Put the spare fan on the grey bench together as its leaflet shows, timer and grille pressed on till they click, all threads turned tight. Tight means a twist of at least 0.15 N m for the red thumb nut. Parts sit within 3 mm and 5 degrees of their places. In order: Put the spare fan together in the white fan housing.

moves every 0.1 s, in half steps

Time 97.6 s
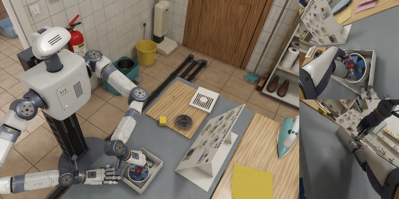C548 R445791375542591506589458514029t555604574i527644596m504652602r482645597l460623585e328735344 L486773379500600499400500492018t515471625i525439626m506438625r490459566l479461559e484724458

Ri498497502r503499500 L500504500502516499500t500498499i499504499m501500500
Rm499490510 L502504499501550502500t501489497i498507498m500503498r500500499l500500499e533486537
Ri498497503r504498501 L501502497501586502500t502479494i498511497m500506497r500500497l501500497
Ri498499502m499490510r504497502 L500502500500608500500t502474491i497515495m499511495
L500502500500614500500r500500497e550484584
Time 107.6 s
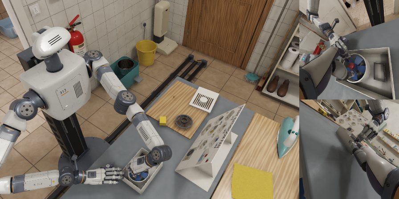C548 R445791375542591506590458515028t555604574i527643598m504652603r483644598l460623585e329734344 L486771379499600500600501499034t515477624i523428625m506428625r490460566l478461559e470715442

R497498499 L508462507504480503500
R497492499i497498502r504499502 L507466510505478504500t500509500i500491500m500491500
R499482498m499496505r503500500 L513472516503474505500e552500552
R495468498r503502499 L519484524505470506500
R486442498i499500501m499497503r501502498 L526494536505466506500
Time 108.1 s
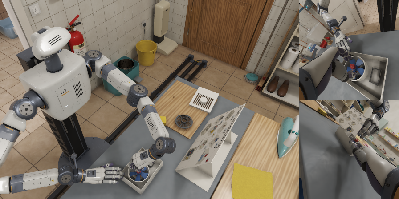C548 R445787374539592506591461514025t555604574i524640600m504648609r486643600l460623585e328731343 L489764383496600504598503520050t515485624i524420625m506420625r490460566l478461559e484715456

R467430497i502502498m500503497r498502498 L527498540506464508500
R438438494i503503497m501504495r497501499 L528498542504464507500
R413456493m501506494 L528498542505464506500
R399468492m501504495r498500499 L528498542505462506500
R395472494 L528498542506462508500e532508571
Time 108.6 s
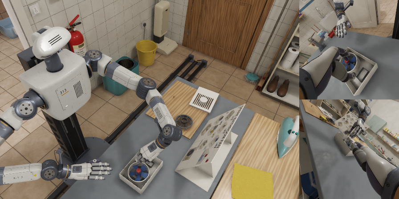C548 R428773373539592506591461514029t555604574i527643597m504653603r483645598l460623585e313712345 L496763393489599506586507550052t515486624i524420625m506419625r490460566l478461559e495720474

R395474494m500502497 L530500541506464508500
R395474494m500503497r500499500 L530500541505464506500
R395474494r500499500 L527498540505464506500
R407478494r500503496 L528498542505464506500
R444488497m500501498 L528498542506464508500
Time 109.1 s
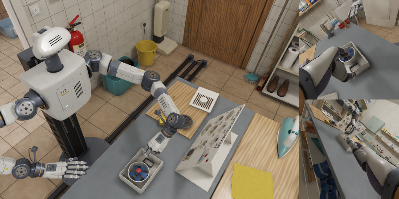C548 R402766371539592506591461514030t555604574i527643597m505654602r483640604l460623585e295685361 L503763403481598507566508575052t515486624i524420625m506419625r490460566l478461559e501722491

R479498499m500500499 L531500542506464508500
Rm500499500 L532502540504462507500
L530502541504462507500e507496571
L528498542504464507500e504494568
L529498543504464507500
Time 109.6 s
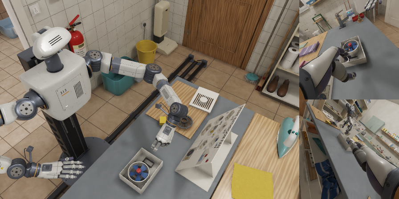C548 R400766371538592506591461514029t555604574i527643597m505653602r483642602l460623585e294682362 L510762414473596503538508592052t515486624i524420625m506419625r490460566l478461559e503722508

L529500543502462508500
L529502543502462508500
L528502542502464508500
L529500543501462506500
L528500542499462507500
